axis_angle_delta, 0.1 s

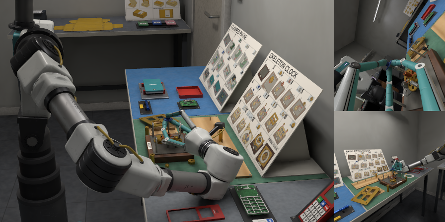R 430 -133 110, -35 94 5, -2 5 -100, 8, tips 0 -13 200, 8 4 199, -8 5 199. Camera 178 -1413 683, 17 91 -38, 98 -19 -1

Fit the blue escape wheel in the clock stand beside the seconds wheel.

position: -0.1 -0.2 0.0; rotation: 0.06 0.91 -0.41 0.1; gripper: 0.0; thumb: 0.0 1.1 -0.4; index: -0.7 -0.7 -0.3; middle: 0.7 -0.8 -0.4
